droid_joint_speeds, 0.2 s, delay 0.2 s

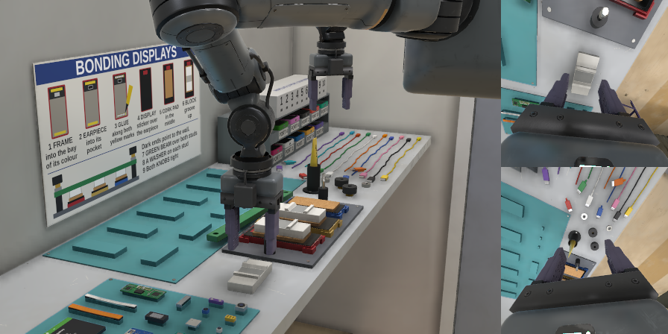R joints 122 66 -122 132 -80 7 27, 351 -319 198, 0 0 -100, -81 -59 0, 74. L joints 95 55 -125 134 -65 -18 -100, 294 255 57, -1 0 -100, -99 -12 1, 56. Torso joints 587. Base. Camera -133 1186 476, 40 -87 -27, -91 -42 0

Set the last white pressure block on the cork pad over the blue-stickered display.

[0.00, 0.00, 0.00, 0.00, 0.00, 0.00, 0.00, 0.22, -0.04, -0.01, -0.02, -0.04, 0.05, -0.03, -0.06, 0.40, 0.000, 0.000, 0.000, 0.00]
